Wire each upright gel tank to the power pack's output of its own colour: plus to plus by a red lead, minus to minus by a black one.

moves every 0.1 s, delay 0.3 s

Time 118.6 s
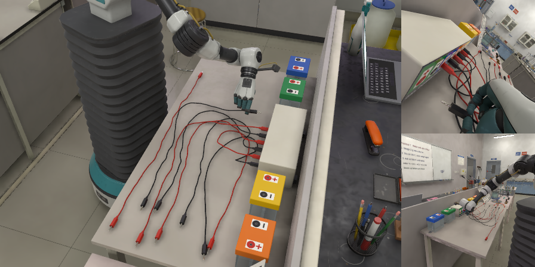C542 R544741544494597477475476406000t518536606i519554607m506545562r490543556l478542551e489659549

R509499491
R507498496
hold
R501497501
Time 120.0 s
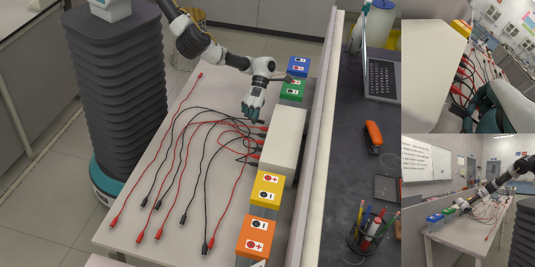C542 R550742534492596475463474411000t518536606i519554607m506545562r490543556l478542551e491666555

R504498499
hold
R501497501
hold
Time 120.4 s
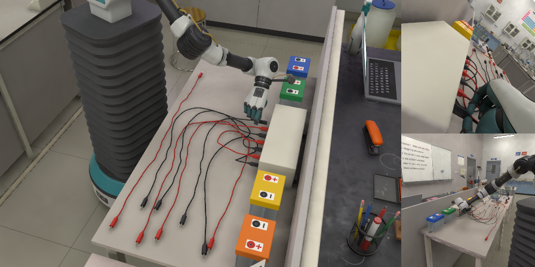C542 R552742533492596475463474411000t518536606i519554607m506545562r490543556l478542551e492668558

hold
hold
R503497500t501508496i501492496m500500501r500500501l500500501
R505497499t502512494i502489494
R508496499
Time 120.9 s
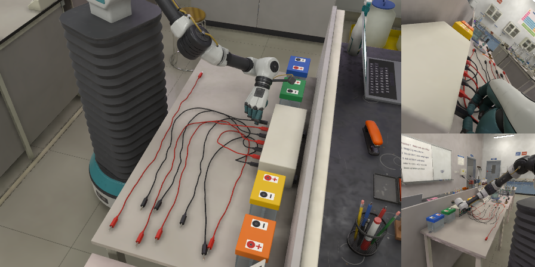C542 R553742533492596475463474411000t517536606i519554607m506545562r490543556l478542551e492668558

R510496499i502488493r500500499
R511496499t502511494m500500499
R511496498i502488492l501500499
R513495498t503511494i502487492
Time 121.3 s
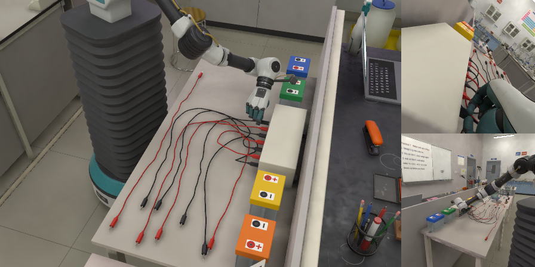C542 R555742532492596475462474411000t517538605i519554608m506545563r490543557l478542551e493669560

R514495498500499499500
hold
hold
hold
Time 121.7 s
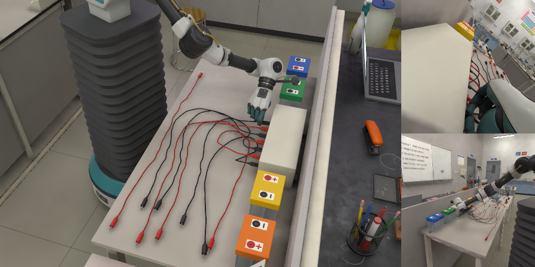C542 R555742532491596475462474411000t515539605i519554609m506545562r490543556l478542551e494671564

R514495499
R515495499
R517494500
R518494500
hold
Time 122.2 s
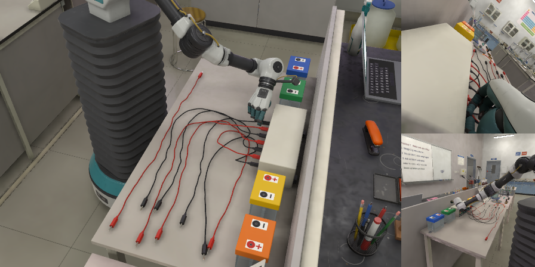C542 R556742532491596475462474411000t514539605i518555609m506545562r490543556l478542551e495672565

hold
R509496500
R504496501
R500497502
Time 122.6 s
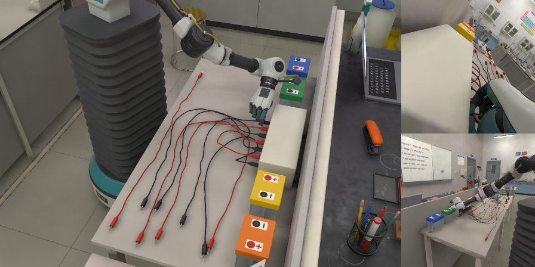C542 R557742532491596475461474412000t514539605i518556610m506545562r490543556l478542551e496673567

R496497503
R496497503
hold
hold
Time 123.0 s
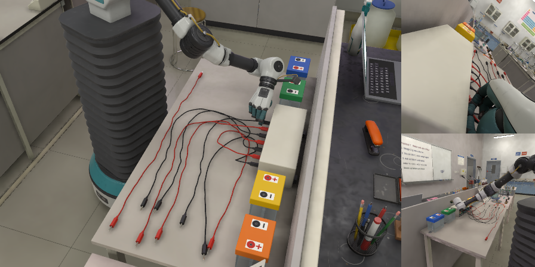C542 R557742532492596475462474411000t515539605i518555609m506545562r490543556l478542551e495671564

R500497502t502511494
R501497501t502507496i502492494m500500502r500499502l500499501
R500495501t501498500i500503497m500499505r500498507l501499503
R500493502t501491502i499510499m500499509r500498506l501498507
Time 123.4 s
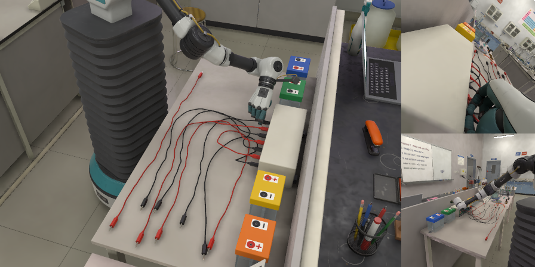C542 R556742532492597475463474411000t517538605i519554609m506545562r490543556l478542551e494670561

R499488504t500490503i498511500m500500506l500499505
R498484507500499500500t501490502i499508501m500500503r500500502
R497481512500497500500t500497499i500502500m500500502r500500502l500500502
R497481518501494501500m500500504
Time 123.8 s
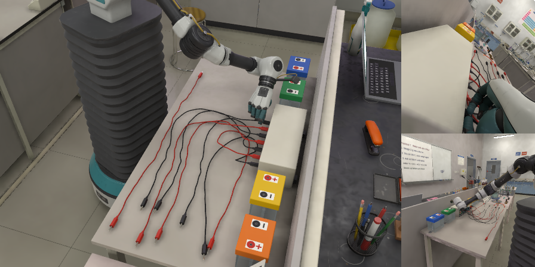C542 R556741532492597475463474411000t517536606i519558607m506543568r490541561l479540554e494669561

R499484524501490502500t500502499r500500502l500500502
R501488528501486503500r500500502
R503492531501484503500
R504493532501482502500l501499501
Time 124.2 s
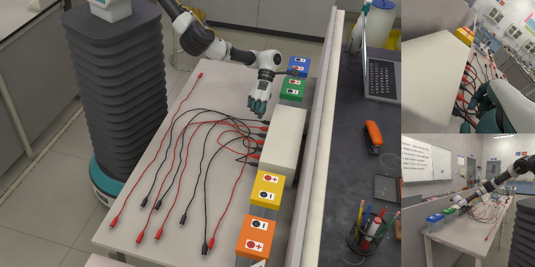C542 R556735536493597475466474409011t518528607i518565608m506543572r490541564l479540558e495662555

R504493534502482502500
R503492534502481502500
R502491535501481501500
R501490535501481501500
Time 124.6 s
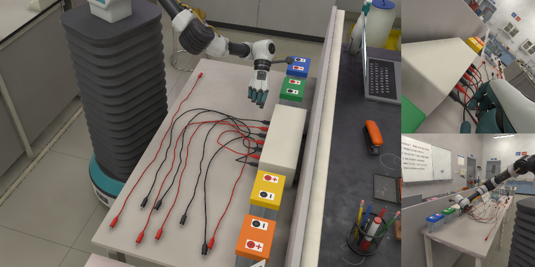C542 R557732548495597475487475404010t518529606i518565608m506544574r490541566l479539559e494660553

R500490536501482501500
R500489536501482501500
R499488535501482501500
R498487534501481501500
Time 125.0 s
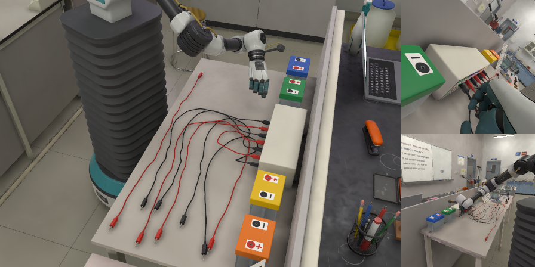C542 R558729561499597476512476404010t518529606i518565608m506544574r490540566l479539560e492662553

R497488530501483501500
R497490526501486501500
R498493519501490501500
R498496513501493501500
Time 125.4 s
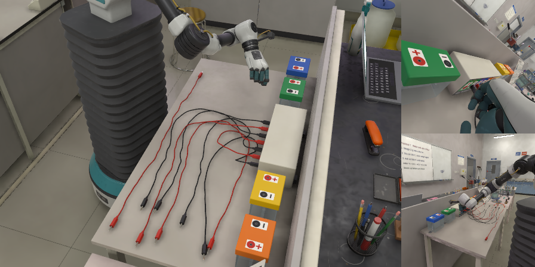C542 R558725575503597478536478409010t518529606i518565608m506544574r490540566l479539560e490665554

hold
hold
hold
hold
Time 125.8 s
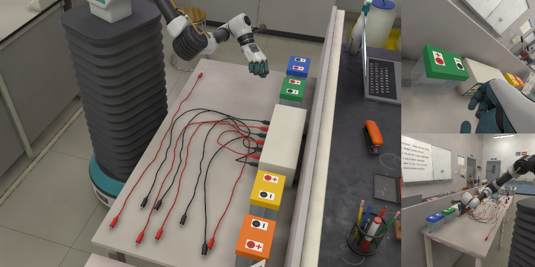C542 R557722583505598480550480416010t518529606i518565608m506544574r490540566l479539560e489667554

B502509500
B506525500
R498497504 B509540500
B511548501
B511548501
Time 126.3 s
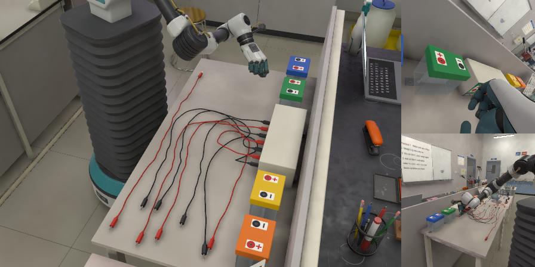C542 R557723583505598480551480416010t518529606i518565608m506544574r490540566l479539560e488667555

B509538500
B505521500
hold
hold
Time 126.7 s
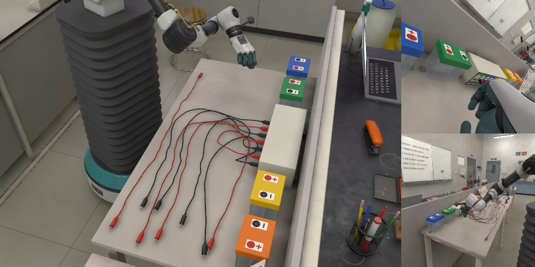C542 R545721600506598480551480417010t518529606i518565608m506544574r490540566l479539560e477667570

hold
hold
hold
hold
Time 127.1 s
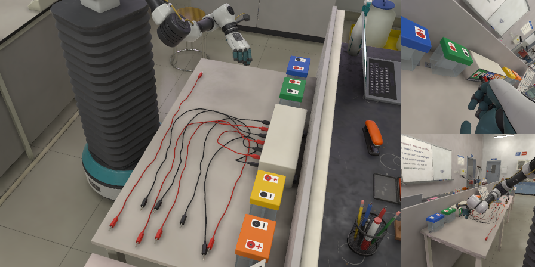C542 R543723604505598480551480416010t518529606i518565608m506544574r490540566l479539560e475667575

hold
hold
hold
hold
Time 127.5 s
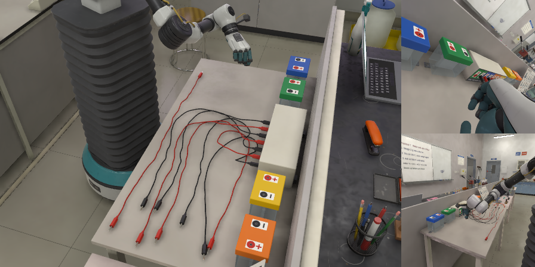C542 R543722604506598480551480416010t518529606i518565608m506544574r490540566l479539560e475667574

R499499502
R494500504500498500500
R489503506500496501500
R480508510501492501500
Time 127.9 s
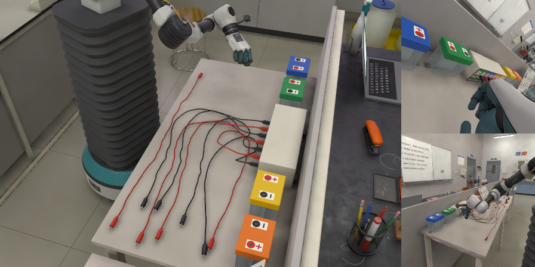C542 R543723604505598480551480416010t518529606i518565608m506544574r490540566l479539560e475667574

R472513514502489502500
R463515517503486503500
R458516519504484503500
R456516519505482503500
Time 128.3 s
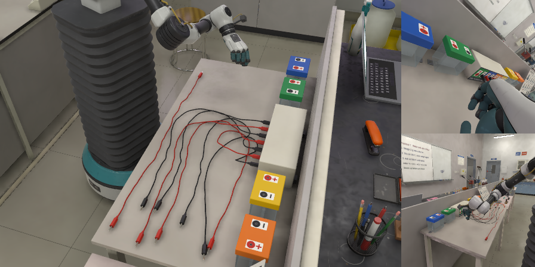C542 R539724606506598481556481419010t518529606i518565608m506544574r490540566l479539560e472668573

R456515519505482503500
R456514518505482504500
R458513517505483504500
R460512515505483503500
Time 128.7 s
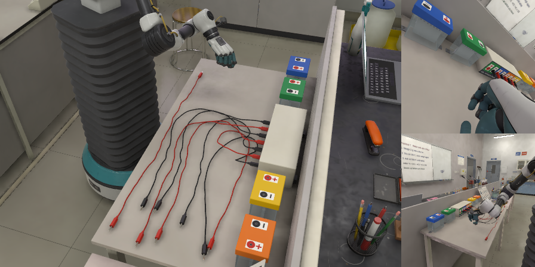C542 R524731612505599487572487432010t518529606i518565608m506544574r490540566l479539560e457674570

R462512514505483503500
R468515511504485503500
R476517509504488502500
R485520506503492501500
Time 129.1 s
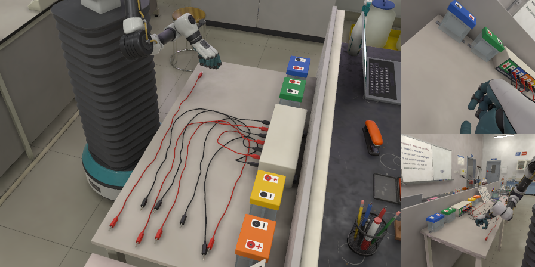C542 R507736618503600494587494451010t518529606i518565608m506544574r490540566l479539560e437677569

R492519504502494501500
R498516502
R501510501
R501505501
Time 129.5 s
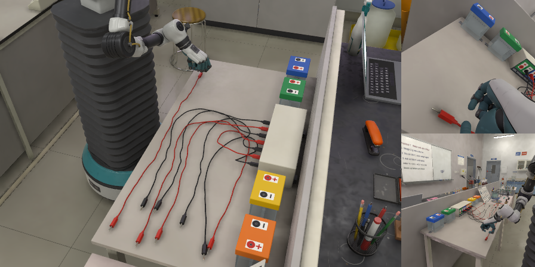C542 R496743622501600499594499466010t518529606i518565608m506544574r490540566l479539560e423678570

hold
hold
hold
R501504502t500505500i500495500
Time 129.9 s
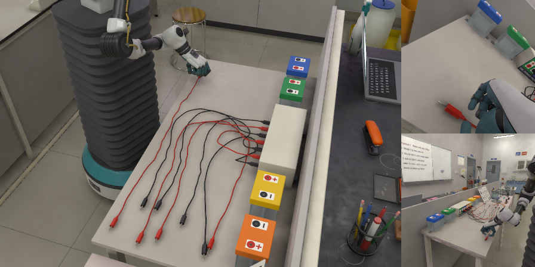C542 R496748622500600500595500469010t518529606i518565608m506544574r490540566l479539560e421679571

R502509503
R502511503i501495500
R501509502i501495500
R500507501t500501500i501495500
R500504501t500502500i500495500
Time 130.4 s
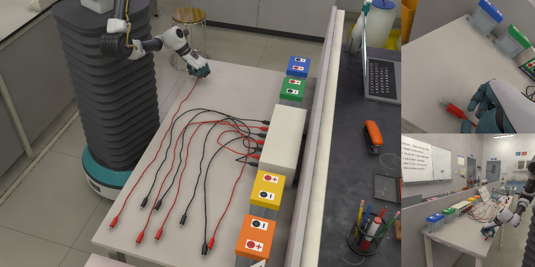C542 R496750622500600500595500469005t518533607i518561608m506544574r490540566l479539560e420680572

Rt500503500i499500500
Rt500500499i500499499m500500499l500500499
Rt501502498i501497498m500500497r500500498l500500498
Rt501503498i501495498r500500497l501500497
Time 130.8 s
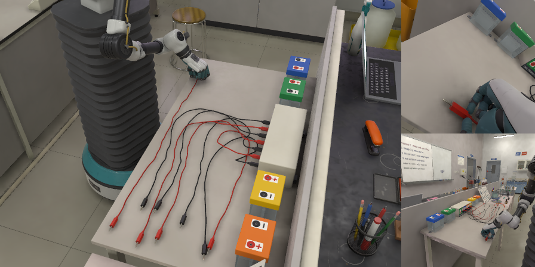C542 R497753622500600500595500469000t517535607i519556608m506544574r490540566l479539560e420681574

Rm500500497
Rt500504498i500496499m500500497r500500497l501500497
Rm500500497r500500497
Rt500505498m500500497l500500497
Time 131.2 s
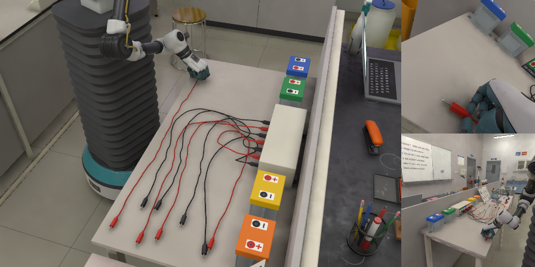C542 R497753622500600500595500469000t518536606i519555607m506544572r490540564l479539558e420682574

Ri501495498m500500497r499500497
Rm500500497l500500498
Rm500500497r500501497l500501498
hold
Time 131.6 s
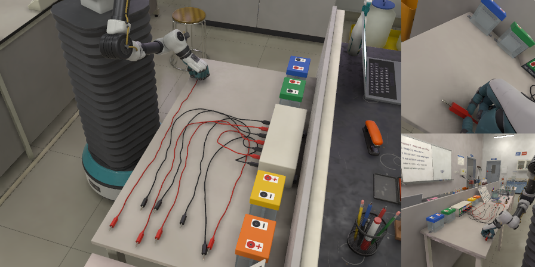C542 R497753622500600500595500469000t518536605i519554607m507544568r491540561l480539555e420682574

Rm500501498l500501499
R500498501m500501498r499501499l500501499
R499496501
R499491500
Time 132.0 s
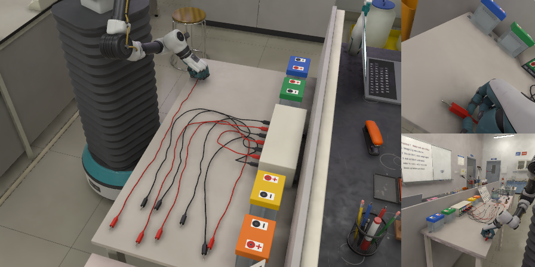C542 R497753622500600500595500469000t517536606i519554607m507544565r490541557l479540552e420682574

R499484498499501500500r500502499l500501499
R501478495499503500500
R504474492499505499500
R510474490498509498500
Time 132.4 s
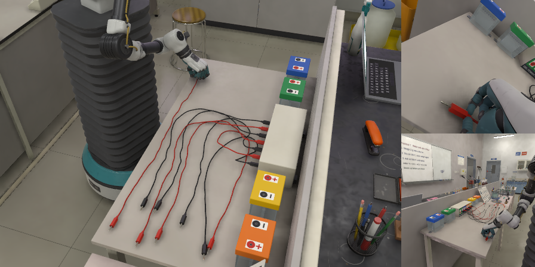C542 R497752622500600500595500469000t517536606i519554607m507545563r490542557l478541551e420681573

R516477489497513498500
R522482489496517497500
R526484489496519496500
R528485489496520496500
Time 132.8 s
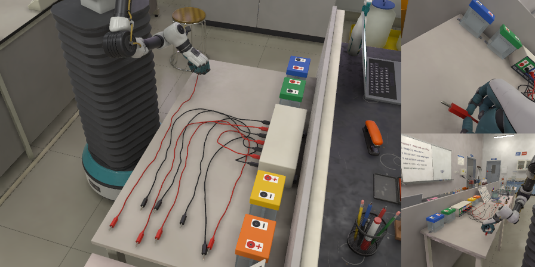C542 R498743619501600499593498462000t517536606i519554607m507545563r490543556l478542550e426675567

R530485489496520496500
R533484488495520496500
R534484487495520496500
R534483487496519496500
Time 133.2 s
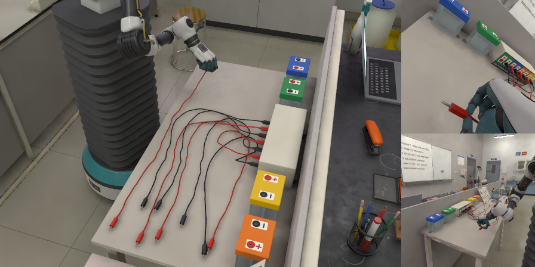C542 R508737614505600494580492441000t517536606i519554607m507545563r490543556l478542550e440675567

R531484487497517496500
R525486490497513497500
R518490493498509498500
R510493497498506499500
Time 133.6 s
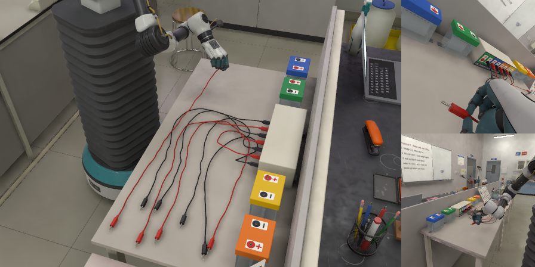C542 R522731608508599487561485422000t517536606i519554607m507545563r490543556l478542550e456673569

R504496499
hold
R500499501
hold
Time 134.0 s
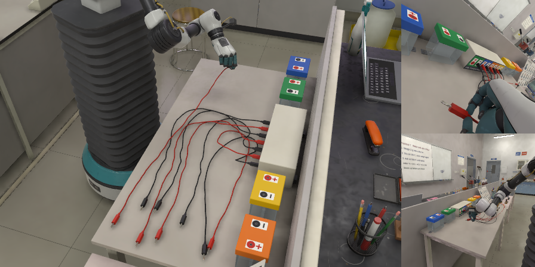C542 R530727604509598483549481415000t517536606i519554607m507545563r490543556l478542550e466669571

hold
hold
R500499502
R500499503
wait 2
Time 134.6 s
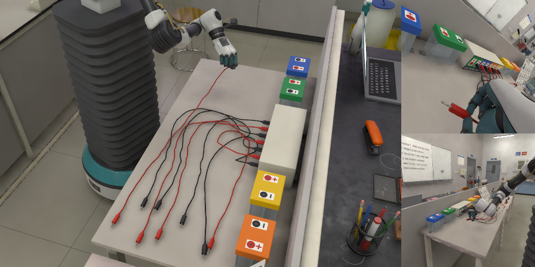C542 R530727604509598482548480415000t517536606i519554607m507545563r490543556l478542550e466670571

hold
B500498500
B501491500
B501480500
B502469500
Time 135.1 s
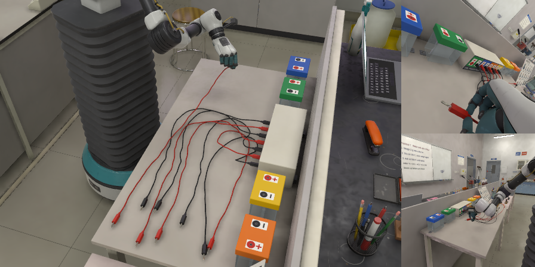C542 R530727604509598482548480415000t517536606i519554607m507545563r490543556l478542550e465671572

B502463500
B503461500
B502466500
R497497503500500500500 B502476500
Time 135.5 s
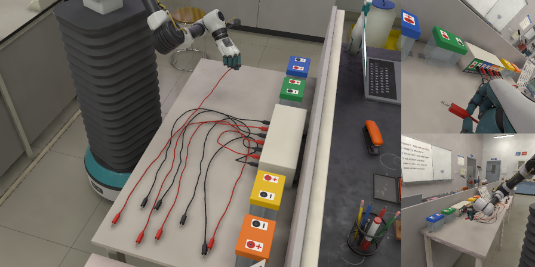C542 R535727601509598482548480415000t517536606i519554607m507545563r490543556l478542550e471671567

B501489500
hold
hold
hold
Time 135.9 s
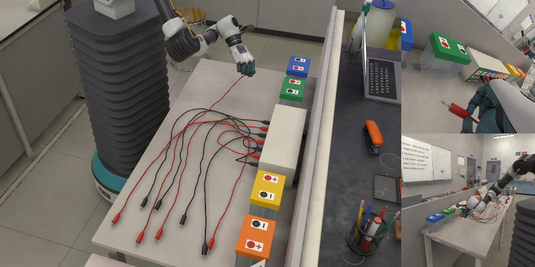C542 R548728591508598483548481415000t517536606i519554607m507545563r490543556l478542550e482671559

hold
hold
hold
hold
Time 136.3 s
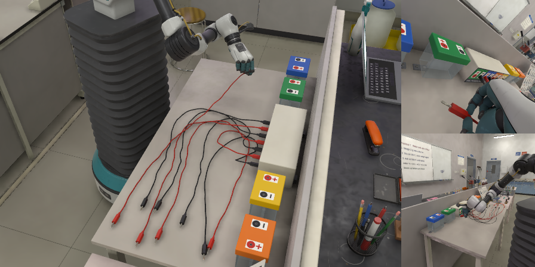C542 R546727592509598482548480415000t517536606i519554607m507545563r490543556l478542550e482671558

hold
R499500498500502500500
R501503492499505500500
R502508483499509500500
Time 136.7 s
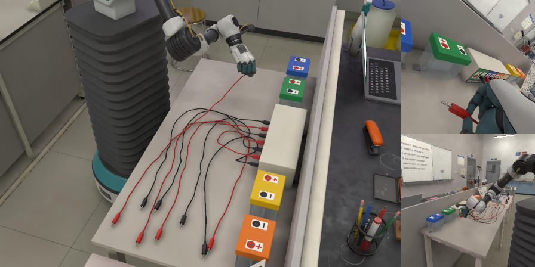C542 R547728591508598483548481415000t517536606i519554607m507545563r490543556l478542550e482670558

R502511477499512500500
R502513471499515500500
R502515467498518500500
R502514465498519500500
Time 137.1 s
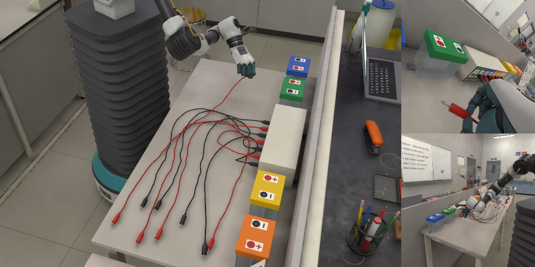C542 R547729588507598481543480412000t517536606i519554607m507545563r490543556l478542550e483669558

R501513465498519500500
R500510466498519500500
R499508467498520500500
R498506469498519499500
